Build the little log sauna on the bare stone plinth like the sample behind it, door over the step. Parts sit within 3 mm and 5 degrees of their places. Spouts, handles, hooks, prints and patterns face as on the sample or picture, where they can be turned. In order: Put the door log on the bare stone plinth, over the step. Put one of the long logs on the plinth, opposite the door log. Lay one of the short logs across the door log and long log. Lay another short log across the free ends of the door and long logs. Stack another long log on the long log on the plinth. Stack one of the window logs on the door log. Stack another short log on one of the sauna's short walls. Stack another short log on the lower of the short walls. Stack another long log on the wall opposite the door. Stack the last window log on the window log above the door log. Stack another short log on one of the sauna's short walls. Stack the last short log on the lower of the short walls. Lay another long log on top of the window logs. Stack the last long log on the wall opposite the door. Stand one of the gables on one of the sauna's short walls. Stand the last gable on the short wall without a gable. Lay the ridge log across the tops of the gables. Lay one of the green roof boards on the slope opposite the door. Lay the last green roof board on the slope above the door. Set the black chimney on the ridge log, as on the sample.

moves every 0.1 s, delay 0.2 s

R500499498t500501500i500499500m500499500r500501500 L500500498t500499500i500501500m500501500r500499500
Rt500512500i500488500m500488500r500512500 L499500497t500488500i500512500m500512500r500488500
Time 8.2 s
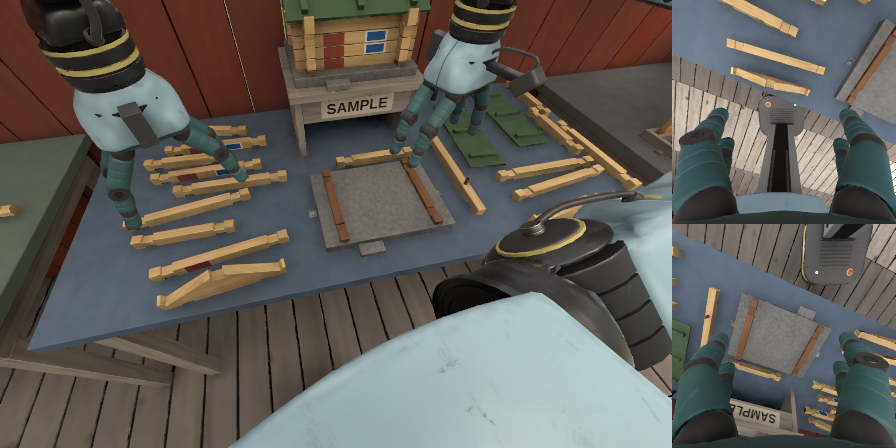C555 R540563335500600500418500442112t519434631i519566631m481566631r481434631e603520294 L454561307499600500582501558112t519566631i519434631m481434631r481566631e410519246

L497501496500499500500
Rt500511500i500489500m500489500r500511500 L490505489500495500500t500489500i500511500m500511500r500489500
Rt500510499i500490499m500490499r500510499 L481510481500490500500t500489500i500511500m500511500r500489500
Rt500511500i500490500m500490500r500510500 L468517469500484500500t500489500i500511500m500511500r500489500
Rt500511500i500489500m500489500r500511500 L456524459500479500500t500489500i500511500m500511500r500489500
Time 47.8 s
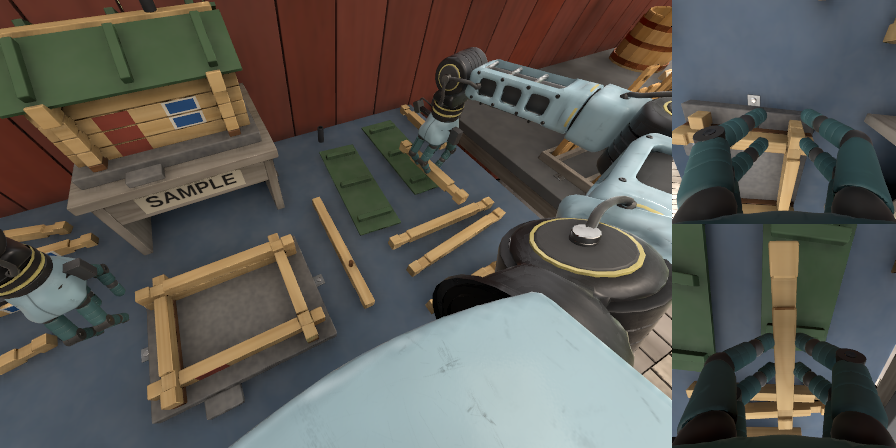C555 R557614376501600501586498551015t519485629i519516630m481516629r481485629e600551313 L405609281501600501447500585035t518525631i519474631m481474631r481526631e385537211

R436492440499494501500 L431508447499491501500
R436492440498493501500 L431508447499491501500
R436493440498493501500 L431509447499492501500
R437493440499493501500 L431509448499492501500
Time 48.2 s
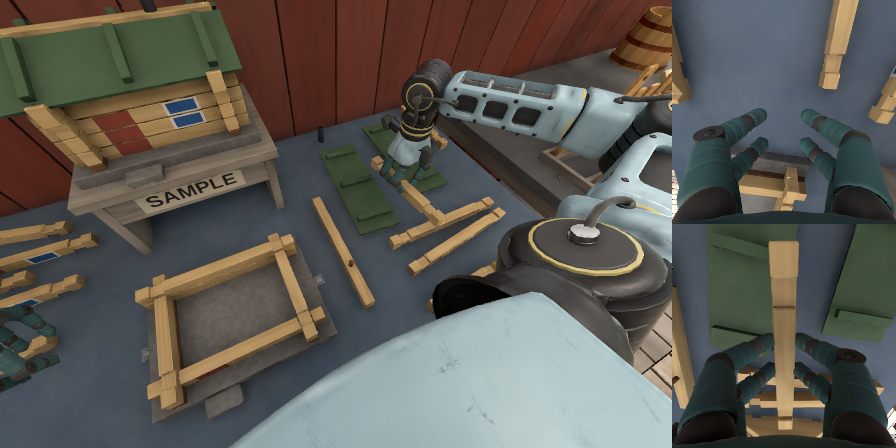C555 R537611358501600501582499557015t519485629i519516630m481516629r481485629e600551313 L384611265501600501440500580035t518525631i519474631m481474631r481526631e384543191

R437493440499493500500e466515531 L432508448499492501500
R437492441499493500500 L437507452500492502500
R437492441499493501500 L444507457500493502500
R438492442499493501500t500523488 L457510468
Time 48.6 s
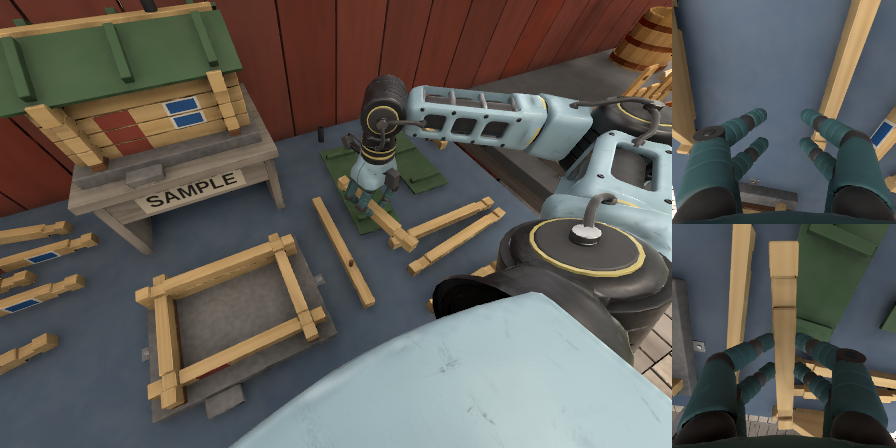C555 R517609339501600501578499563015t519485629i519516630m481516629r481485629e593555321 L362614249501600500433501574035t518525631i519474631m481474631r481526631e387548178

R441493444499494501500 L471514477499497501500
R448494450499494501500 L484515487499498501500
R458494459 L493514494
R471496472499497501500 L498509498
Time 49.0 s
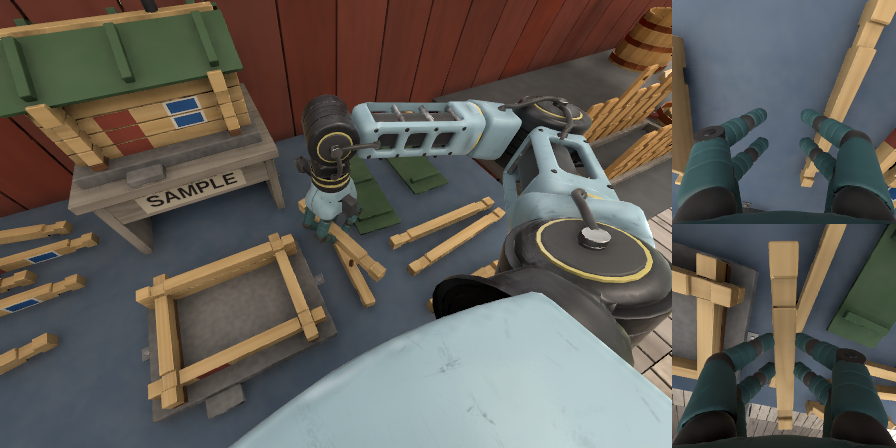C555 R498607321501600501573499568015t519485629i519516630m481516629r481485629e575560332 L349617239501600500429500570035t518525631i519474631m481474631r481526631e389550174

R483497483
R493499491
R498499496500499500500
hold
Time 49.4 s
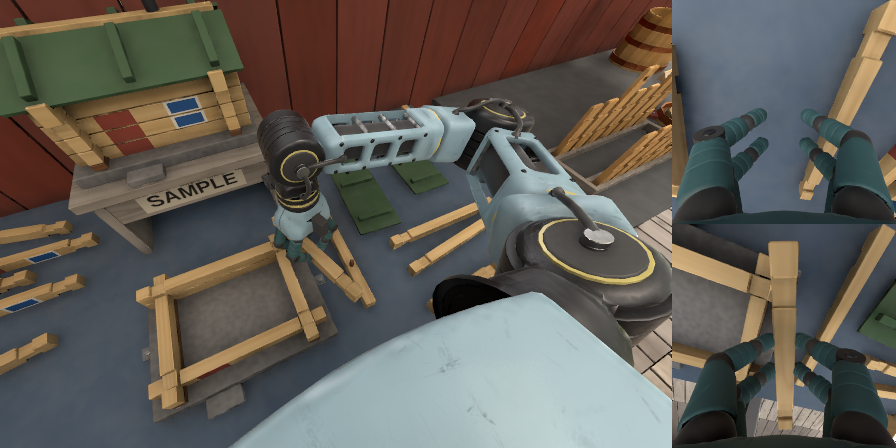C555 R488605312500600500571500571015t519485629i519516630m481516629r481485629e561563336 L348621238500600500428500570035t518525631i519474631m481474631r481526631e389550175

hold
hold
hold
hold
R502500501 L502498500
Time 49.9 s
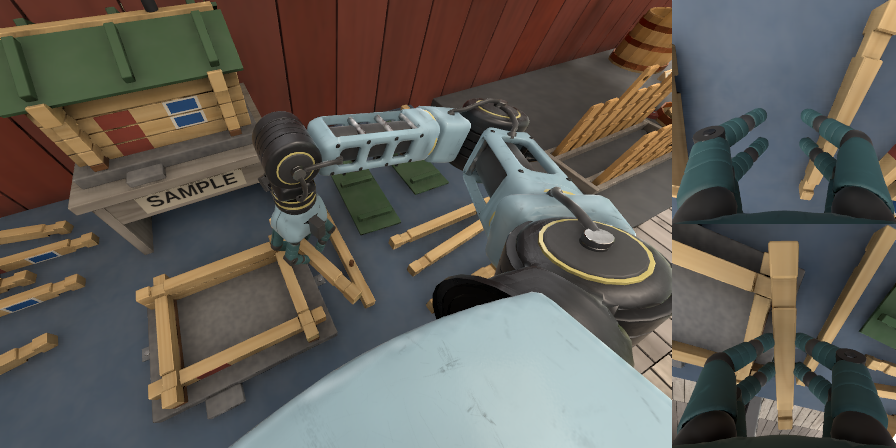C555 R488605312500600500570500571015t519485629i519516630m481516629r481485629e559563336 L348621238500600500428500570035t518525631i519474631m481474631r481526631e388550175

R503501501
L502498501
hold
hold
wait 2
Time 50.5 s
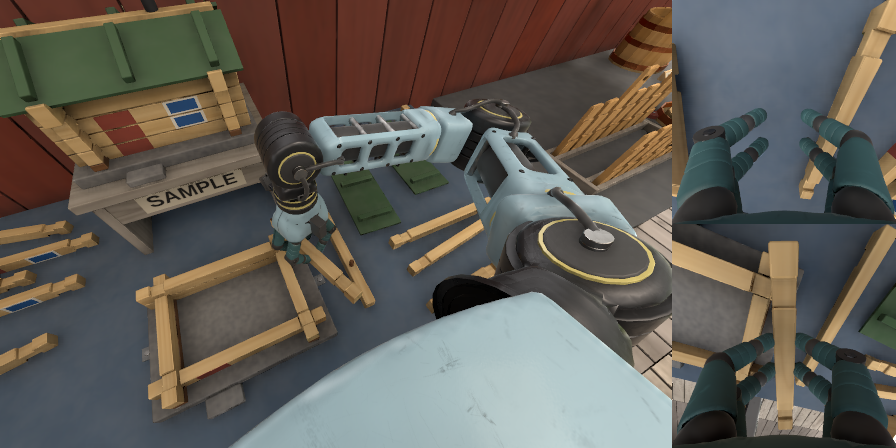C555 R488606312500600500570500571015t519485629i519516630m481516629r481485629e559563336 L348620238500600500428500570035t518525631i519474631m481474631r481526631e388550175

B501506493
B504517479
B509531461
L498502498 B513542446
B516550436
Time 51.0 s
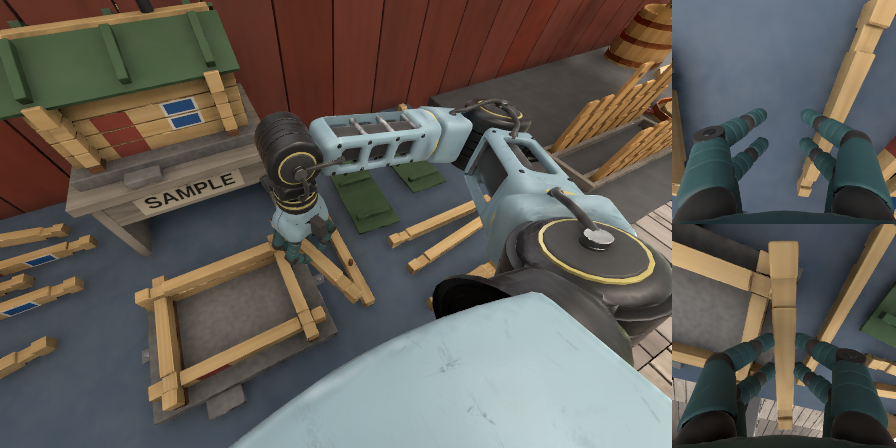C555 R488606312500600500570500571015t519485629i519516630m481516629r481485629e558563336 L347620238500600500428500570035t518525631i519474631m481474631r481526631e387550174

B517554431
B517554431
B515549437
Rt500522489m500462474r500538473 B512540448
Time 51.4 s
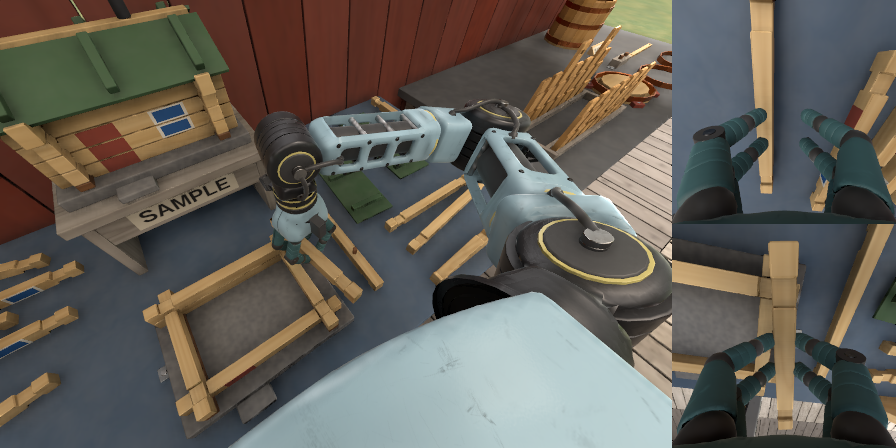C555 R488606312501600500570500571015t519485629i519516630m481516629r481485629e560564336 L348621238500600500428500570035t518525631i519474631m481474631r481526631e388550175

B508528463
R504499501 B504514481
hold
hold
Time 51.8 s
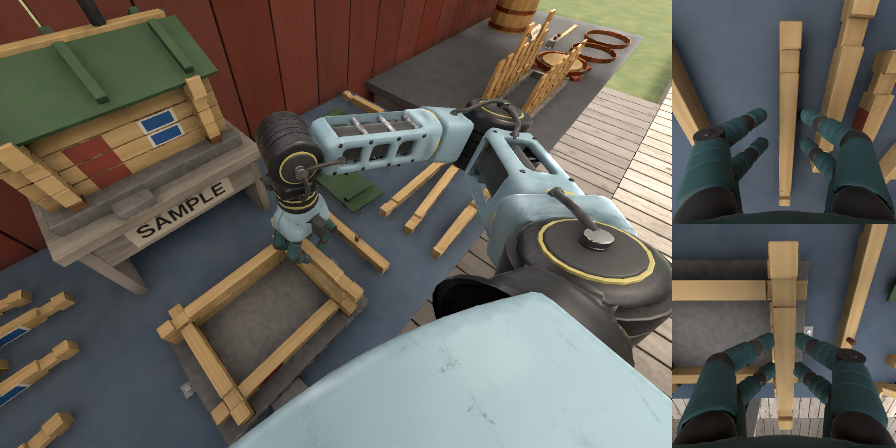C555 R489606312501600500570499571015t519485629i519516629m481516629r481485629e561563336 L349621239500600500428500570035t518525631i519474631m481474631r481526631e390550175

hold
hold
hold
hold
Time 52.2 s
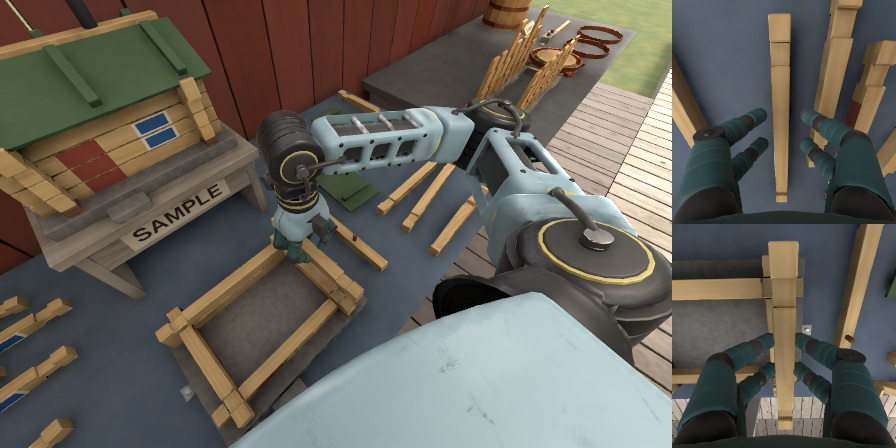C555 R488606312500600500570500571015t519485629i519516629m481516629r481485629e559563336 L348620238500600500428500570035t518525631i519474631m481474631r481526631e388550174

hold
hold
hold
hold
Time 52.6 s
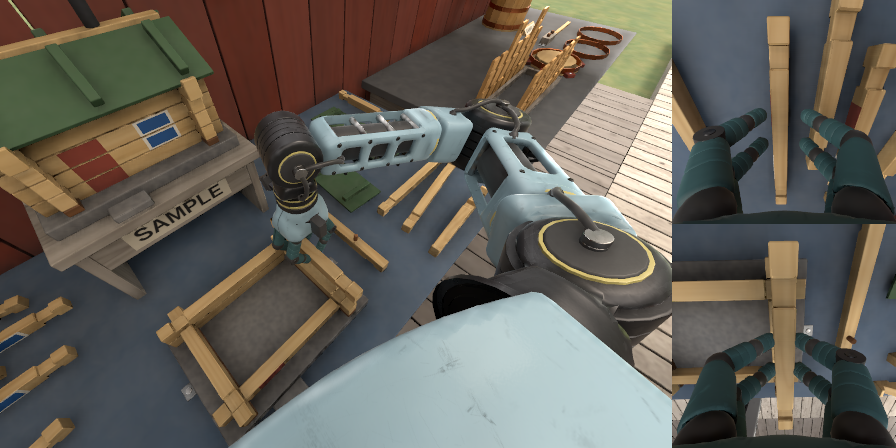C555 R488606312501600500570499571015t519485629i519516629m481516629r481485629e560563336 L348620238500600500428500570035t518525631i519474631m481474631r481526631e389550175

hold
L500501498
L500503495
L499506492500499500500
L499508491
L499510493
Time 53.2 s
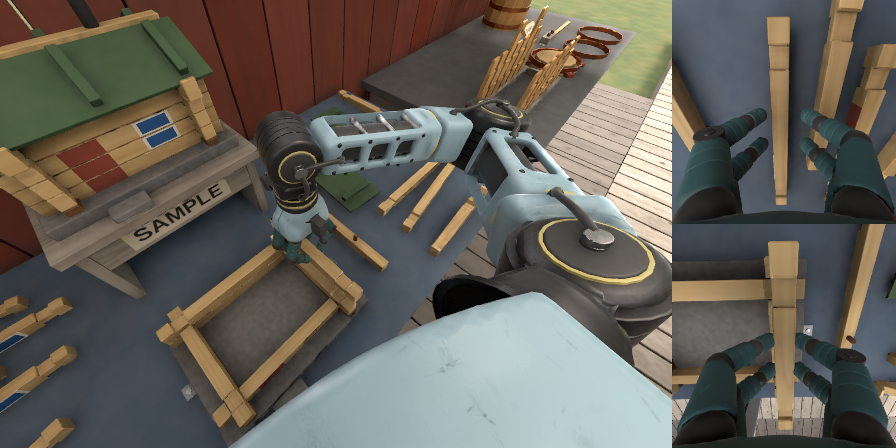C555 R488606312500600500570500571015t519485629i519516629m481516629r481485629e560563336 L348621238500600500428500570035t518525631i519474631m481474631r481526631e388550174

L500510495
L500512498
L501513499
L501512500
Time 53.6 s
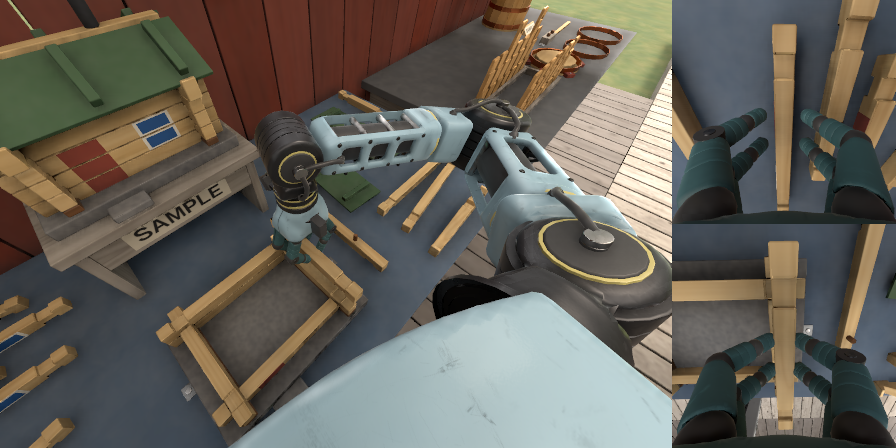C555 R488606312500600500570500571015t519485629i519516629m481516629r481485629e560563336 L347624236500600500428500569035t518525631i519474631m481474631r481526631e389551174

L501508500
hold
hold
hold
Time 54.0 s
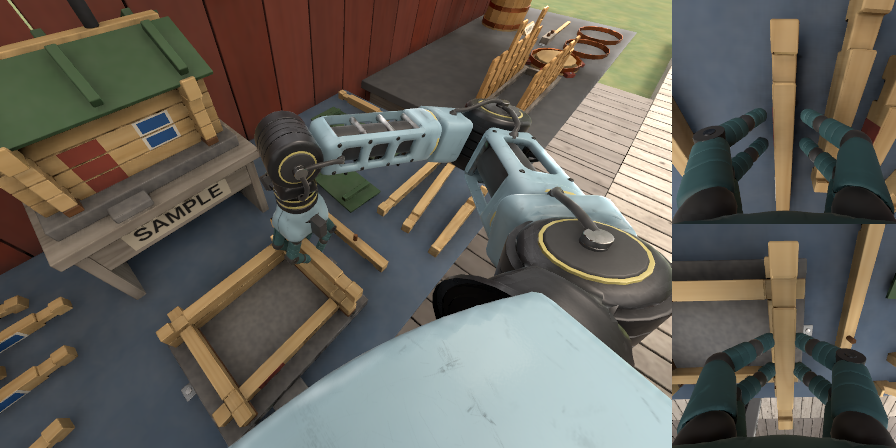C555 R488606312500600500570500571015t519485629i519516629m481516629r481485629e560563336 L347628235500600500428500569035t518525631i519474631m481474631r481526631e388551174

hold
L501500500t500489500i500511500m500511500r500488500
Lt500497499i500506499m500506499r500493498
Lt500487496i500521493m500521493r500478492
Lt500496500i500504500m500504500r500495500
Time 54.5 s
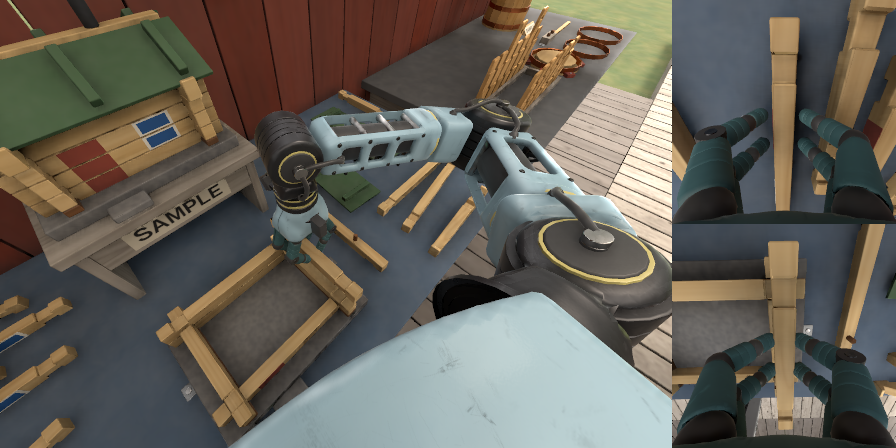C555 R488606312500600500570500571015t519485629i519516629m481516629r481485629e560563336 L347629235500600500428500569026t518520631i519478631m481478631r481522631e388551175

Lt500502501i500499501m500499501r500501501
Lt500491497i500515495m500516494r500483494
Lt500480490i500533482m500533482r500467482
Lt500473485i500540473m500541473r500460472
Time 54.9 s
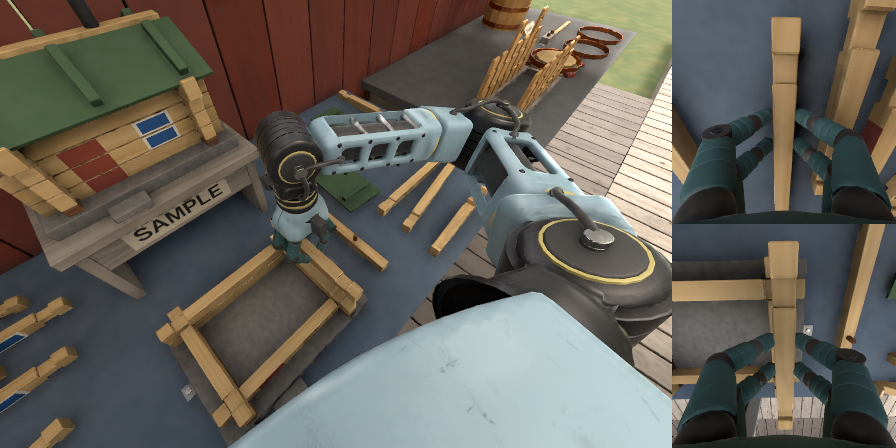C555 R488606312500600500570500571015t519485629i519516629m481516629r481485629e560563336 L347629235500600500428500569021t518518631i519482631m481481631r481518631e388551175

R501497500 L502495500m500539473
R501492500 L502487500
R501479499t500521490i500461473m500461473r500538472 L504471501t500476487
R501465499e495481504 L508456502
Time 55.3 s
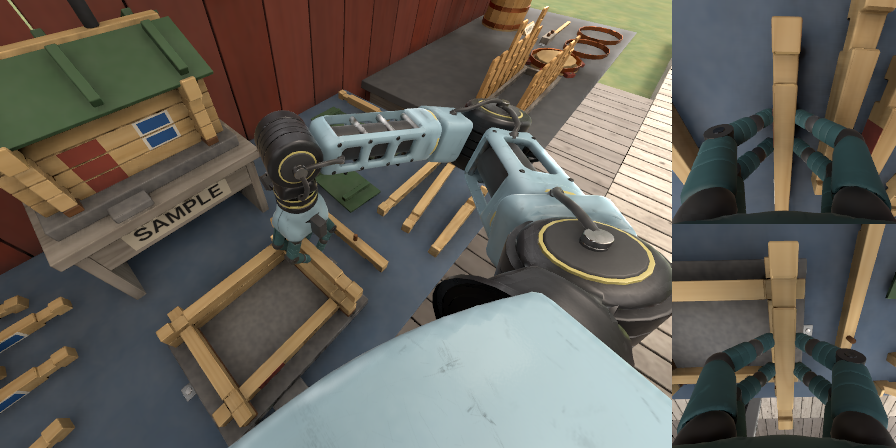C555 R488605312500600500570500571015t519485629i519516629m481516629r481485629e560563336 L347628235500600500428500569015t518516629i519485630m481484630r481515630e388551175

R501449500e495464505 L518444507
R502439500e496451504 L532441514e502495495
R502439500e495449501 L548450522
R502445499e497456499 L562464528500500499500
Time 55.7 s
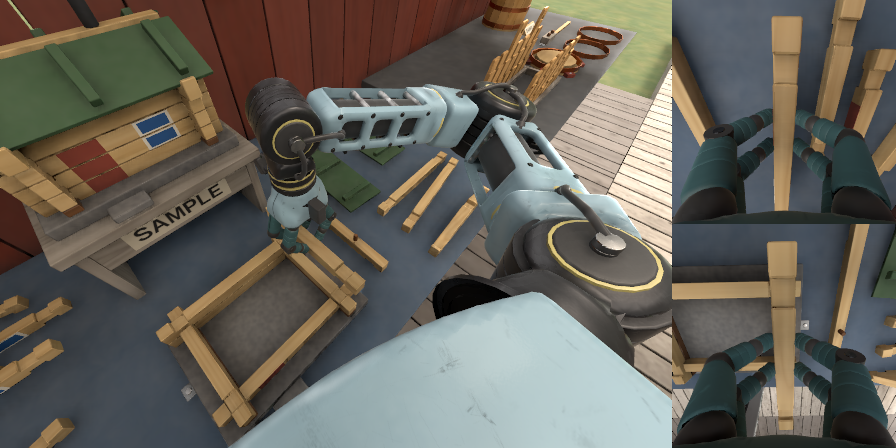C555 R488594312500600500570500571015t519485629i519516629m481516629r481485629e558558337 L350615237500600500428500569015t518516629i519485630m481484630r481515630e390550172

R502461499e499468498 L573480532
R501475500e499479498 L579491533
R501488500e499487498 L582497532
L584499530
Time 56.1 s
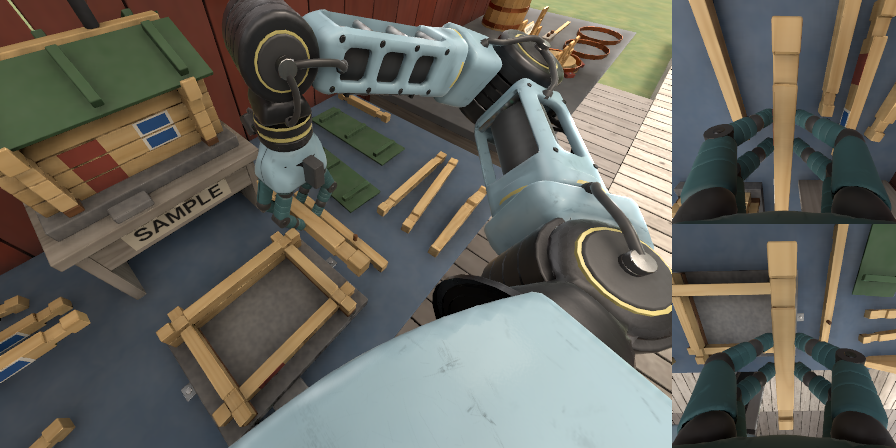C555 R488578312500600500570500571015t519485629i519516629m481516629r481485629e557544337 L369604246499600500428500569015t518516629i519485630m481484630r481515630e390549171

L585500528e490486532
L586500525e489486537
L587500521e490483544
L588500518e491483550
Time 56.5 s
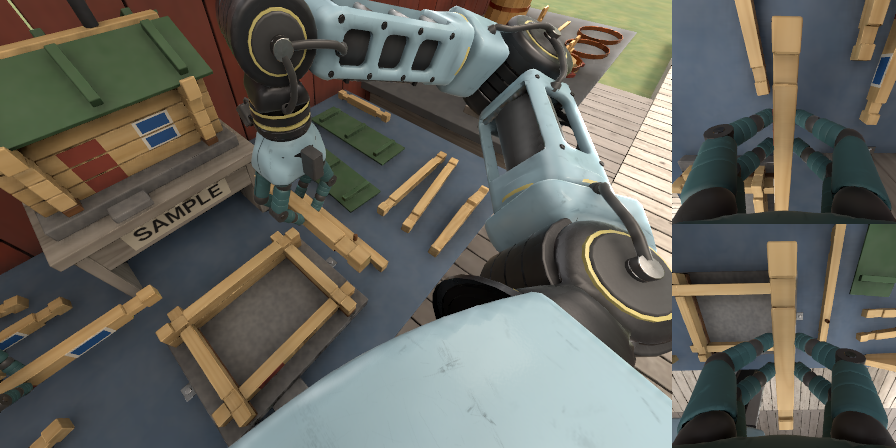C555 R488576312501600500570499571015t519485629i519516629m481516629r481485629e558540337 L394603256499600500428499569015t518516629i519485630m481484630r481515630e387546178

L589501514e494483558
L589501511e499482566
L589501507e505482572
L589501505e513482578
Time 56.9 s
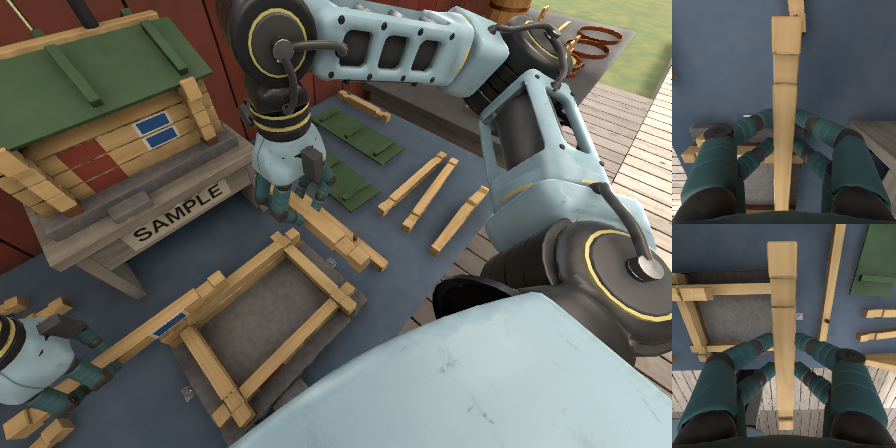C555 R488576312501600500570499571015t519485629i519516629m481516629r481485629e557540337 L421604262499600500428499569015t518516629i519485630m481484630r481515630e384541194

R501499499 L589501502e521484581
L588501500e530485582
L583500498e538488577
L574501497e540492567
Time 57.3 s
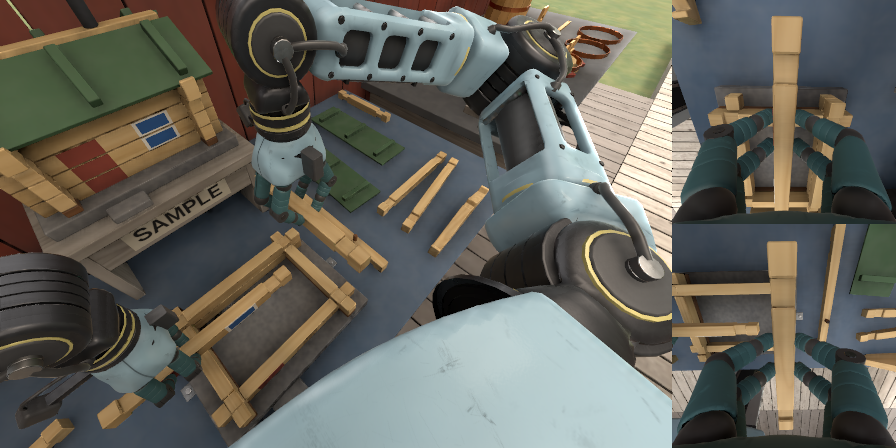C555 R488576312501600500570499571015t519485629i519516629m481516629r481485629e557540336 L449604264498600500428499569015t518516629i519485630m481484630r481515630e387535218

L557506497e535498551
L540511497e525502535
L523514498
L511514498
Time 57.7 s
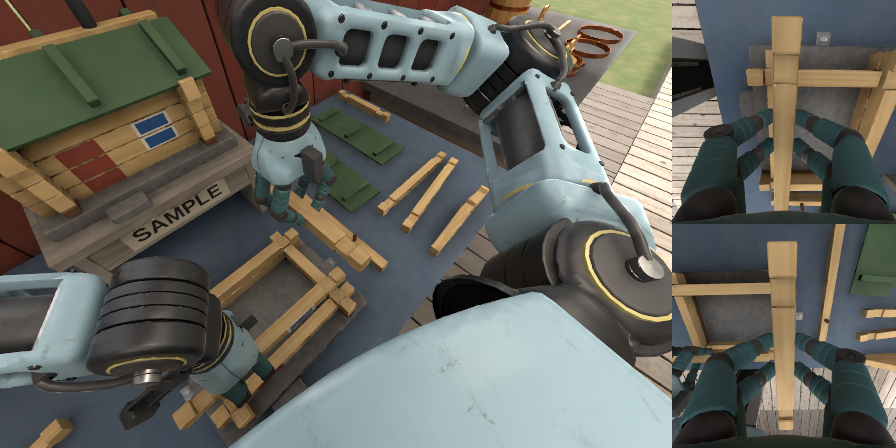C555 R488576312500600500570500571015t519485629i519516629m481516629r481485629e557540336 L470605264499600500428499569015t518516629i519485630m481484630r481515630e399531241

hold
L501505498
L501501498500500499500
hold
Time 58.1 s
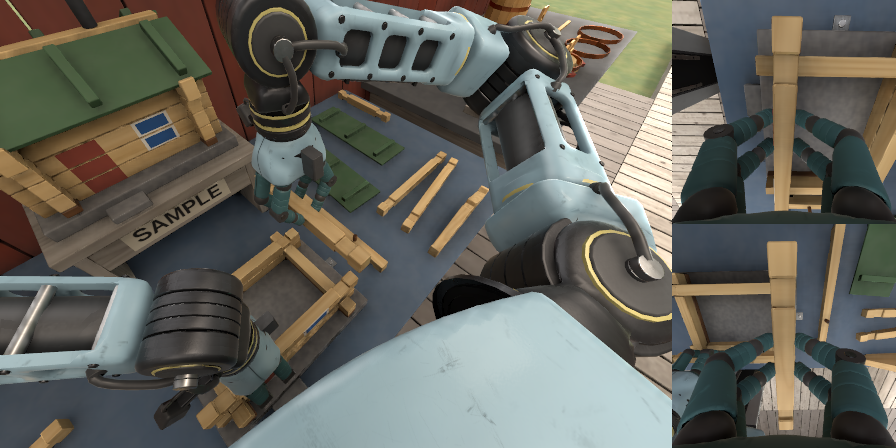C555 R488576312500600500570500571015t519485629i519516629m481516629r481485629e557540336 L475609264500600500428500569015t518516629i519485630m481484630r481515630e403533247

L500500499t500477488i500538473m500539472
hold
hold
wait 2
R499499498 L500500498
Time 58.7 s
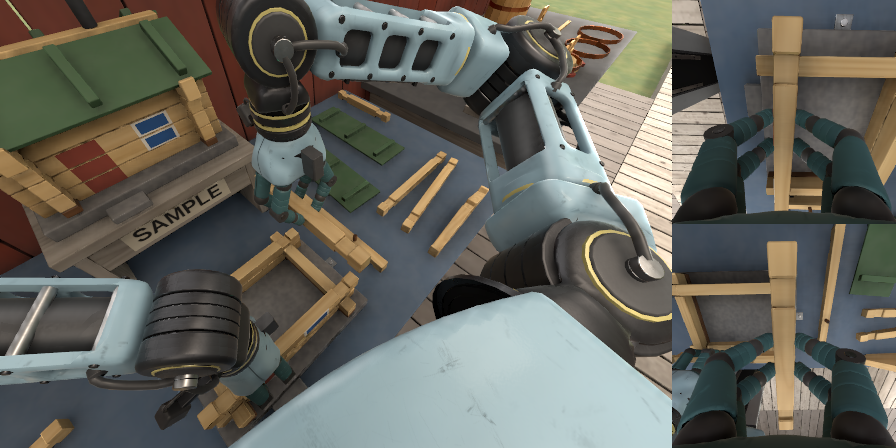C555 R488576312500600500570500571015t519485629i519516629m481516629r481485629e557540336 L475609264500600500428500569015t518516629i519485630m481484630r481515630e403533247

hold
L499500499
L499500499
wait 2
L500502499
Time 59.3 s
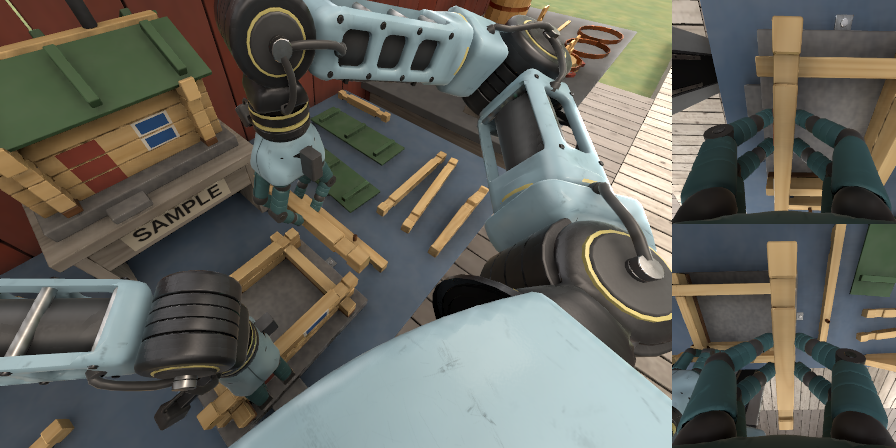C555 R488576312500600500570500571015t519485629i519516629m481516629r481485629e557540336 L474610264500600500428500569015t518516629i519485630m481484630r481515630e403533246

L499505499
L499509500
L498512500501499500500
L499512500
L499510499
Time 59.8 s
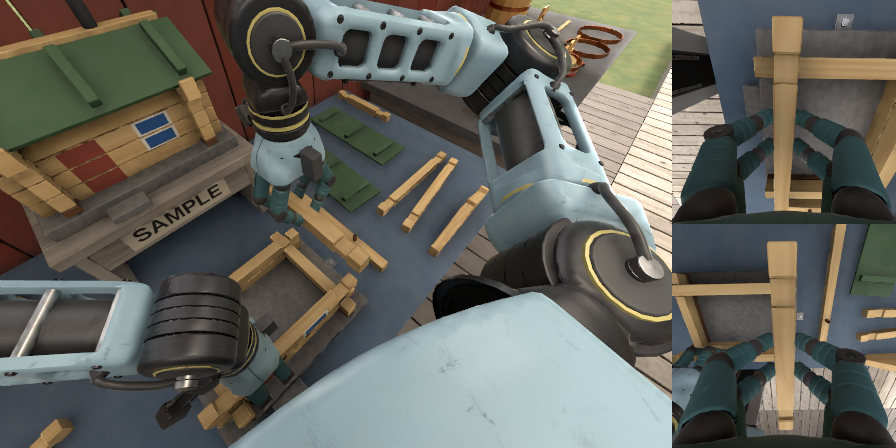C555 R488576312500600500570500571015t519485629i519516629m481516629r481485629e557540336 L474611264500600500428500569015t518516629i519485630m481484630r481515630e403534247

L500508499
L500507499
L500506499
L500504499
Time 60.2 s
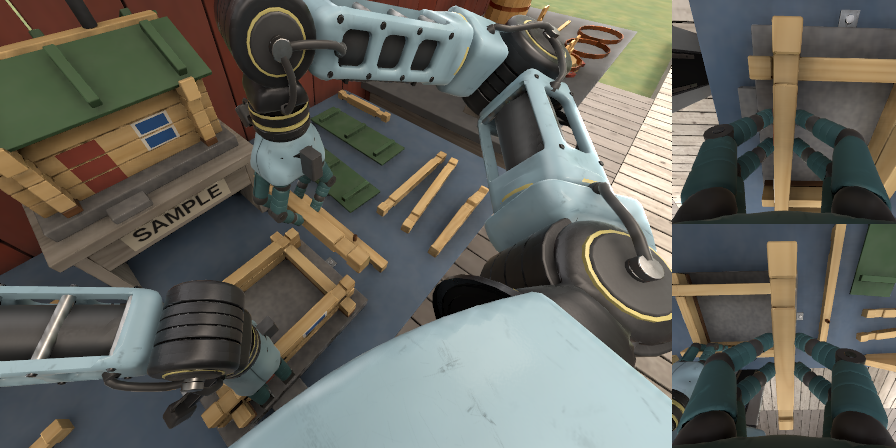C555 R488576312500600500570500571015t519485629i519516629m481516629r481485629e557540336 L474615264500600501427500569015t518516629i519485630m481484630r481515630e403536247

L500502499500500500500
hold
hold
Lt500482492i500531482m500532481r500469481
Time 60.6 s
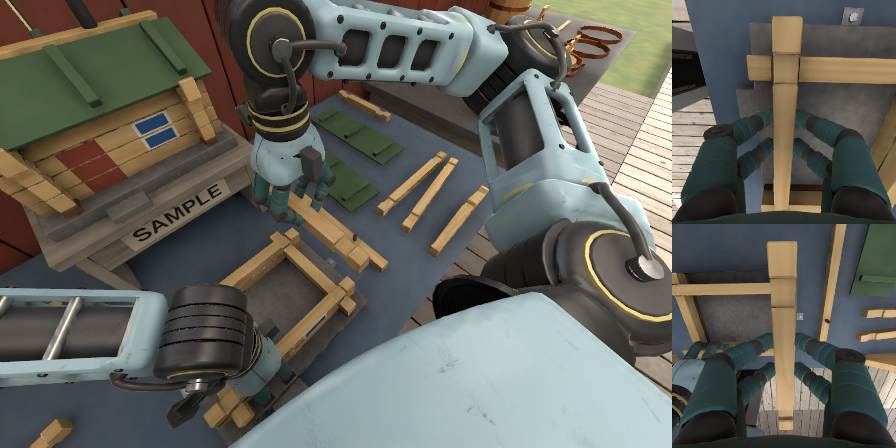C555 R488576312500600500570500571015t519485629i519516629m481516629r481485629e557540336 L474616264500600501427500569015t518516629i519485630m481484630r481515630e403537248

L500499499t500494498i500511495m500512495r500488495
Lt500501500i500499500m500499500r500501500
L500498499t500503500i500497500m500497500r500503500
R500502498 L500495499t500503500i500497500m500497500r500503500
R500507498 L499489499
R499520498 L495478499
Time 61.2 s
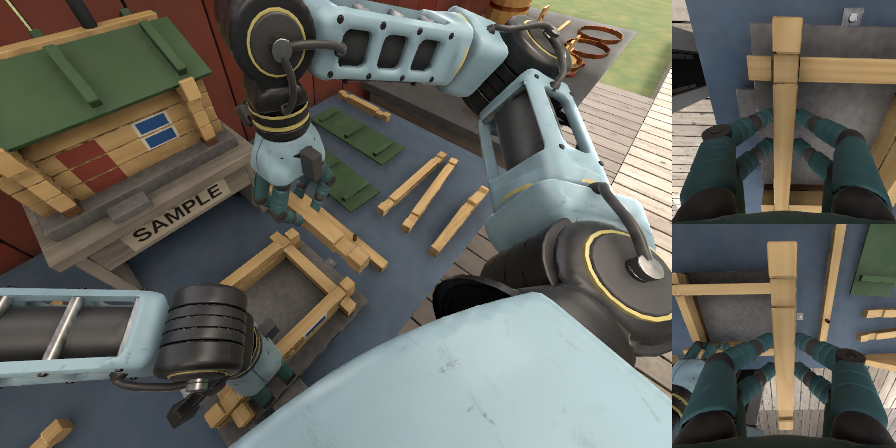C555 R488576312500600500570500571015t519485629i519516629m481516629r481485629e557540336 L474616264500600501427500569020t518518629i519482630m481482630r481518630e403537248

R498534497 L488470499i500497500m500498500r500503500
R496550496 L473473500t500502501i500497501m500497501r500504501
R496560495501499500500 L457482501t500503502i500496501
R496561495 L439493502m500497501
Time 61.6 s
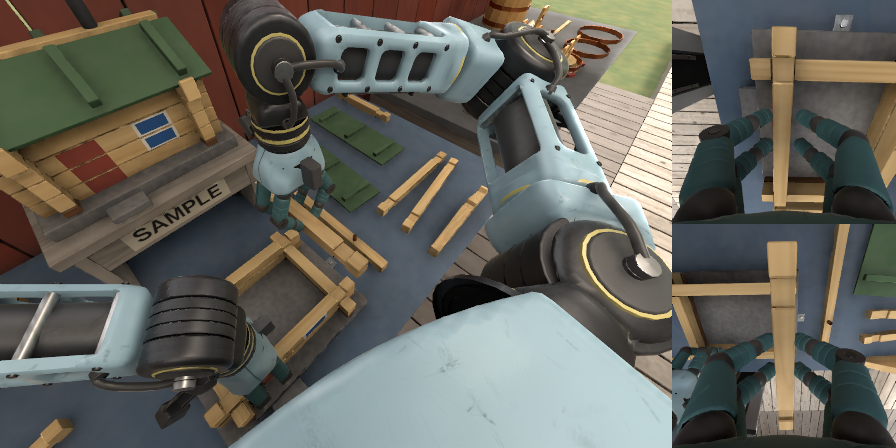C555 R487581312500600500570500571015t519485629i519516629m481516629r481485629e557542337 L472611264500600501427500568024t518520629i519480630m481480630r481520630e401534245

R496554496 L427500502500501501500r500502500
R497539496 L420504501t500501500
R499524497 L416506499500501501500r500501500e475512424
L415506498500501501500
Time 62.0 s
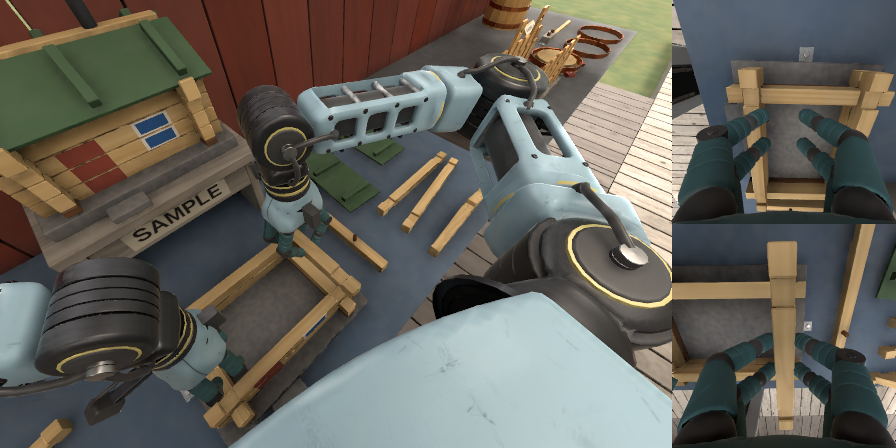C555 R486600311501600500570499572015t519485629i519516629m481516629r481485629e557551337 L456606265501600501427500569030t518523631i519477631m481477631r481523631e391534228

R501504499 L415506496
L415506494
L415506492
Rt500521491m500461472r500538471 L415507490500501502500
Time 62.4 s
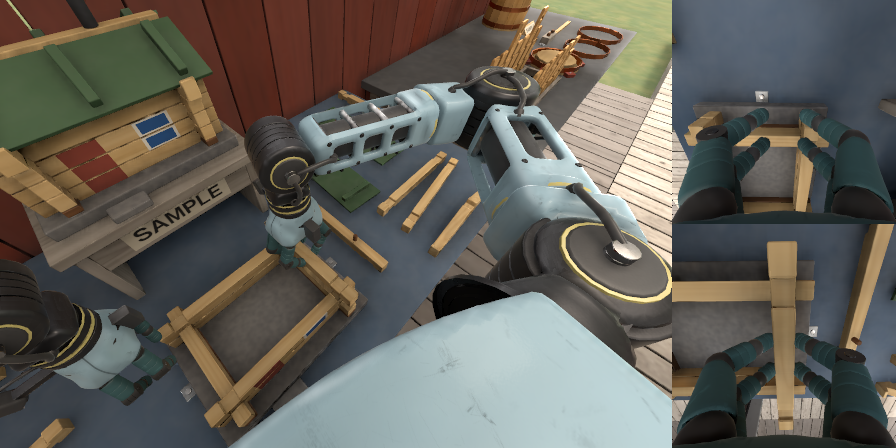C555 R486606310500600501570499572015t519485629i519516629m481516629r481485629e557553337 L430608265501600501428500570031t518524631i519477631m481476631r481524631e384539205

L415507487
L415507484
L416506481499501501500
L416506479
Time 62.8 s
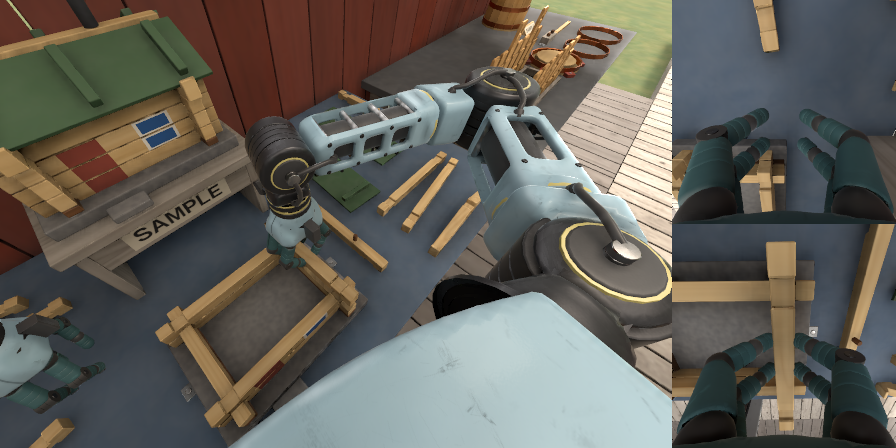C555 R486606310500600501570499572015t519484630i519515629m481516629r481485629e557553337 L403610263501600501429500570031t518524631i519477631m481476631r481524631e384544188

L417506478499501502500
L418506475500501502500e503500493
L419506473500501502500e500500499
L419505472500501502500e499499504
